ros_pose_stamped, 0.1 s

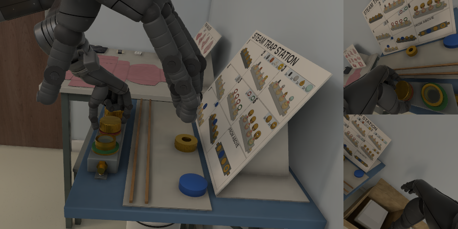R 473 -341 282, 0 0 -100, 100 0 0, 96, tips 15 -12 123, 21 106 124, 4 106 125, -13 107 122, -28 104 102. L 451 52 62, -1 -1 -100, -87 -50 1, 36, tips 15 -12 125, 15 -82 125, 6 -43 74, -10 -40 66, -21 -39 59. Base. Camera 478 -603 386, 15 90 -41, 99 -12 11
right_pose: {position: {x: 0.4728, y: -0.3408, z: 0.2817}, orientation: {x: -0.707, y: -0.707, z: 0.000, w: 0.001}}
right_gripper: {position: 0.0960}
right_thumb: {thumb_x: 0.0150, thumb_y: -0.0120, thumb_z: 0.1231}
right_index: {index_x: 0.0211, index_y: 0.1057, index_z: 0.1242}
right_middle: {middle_x: 0.0040, middle_y: 0.1063, middle_z: 0.1253}
right_ring: {ring_x: -0.0125, ring_y: 0.1067, ring_z: 0.1216}
right_little: {little_x: -0.0281, little_y: 0.1044, little_z: 0.1022}
left_pose: {position: {x: 0.4514, y: 0.0518, z: 0.0620}, orientation: {x: 0.865, y: -0.501, z: 0.000, w: 0.007}}
left_gripper: {position: 0.0360}
left_thumb: {thumb_x: 0.0151, thumb_y: -0.0115, thumb_z: 0.1245}
left_index: {index_x: 0.0146, index_y: -0.0817, index_z: 0.1254}
left_middle: {middle_x: 0.0062, middle_y: -0.0433, middle_z: 0.0744}
left_ring: {ring_x: -0.0100, ring_y: -0.0402, ring_z: 0.0663}
left_little: {little_x: -0.0213, little_y: -0.0395, little_z: 0.0591}
base: {forward: 0.0000, left: 0.0000, turn_left: 0.000}

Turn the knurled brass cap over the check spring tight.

right_pose: {position: {x: 0.4731, y: -0.3404, z: 0.2815}, orientation: {x: -0.707, y: -0.707, z: 0.000, w: 0.001}}
left_pose: {position: {x: 0.4504, y: 0.0515, z: 0.0619}, orientation: {x: 0.965, y: -0.260, z: -0.005, w: 0.000}}
left_gripper: {position: 0.0361}
left_thumb: {thumb_x: 0.0147, thumb_y: -0.0110, thumb_z: 0.1246}
left_index: {index_x: 0.0146, index_y: -0.0819, index_z: 0.1254}
left_middle: {middle_x: 0.0062, middle_y: -0.0433, middle_z: 0.0745}
left_ring: {ring_x: -0.0101, ring_y: -0.0402, ring_z: 0.0664}
left_little: {little_x: -0.0215, little_y: -0.0392, little_z: 0.0584}
base: {forward: -0.0002, left: 0.0000, turn_left: 0.000}
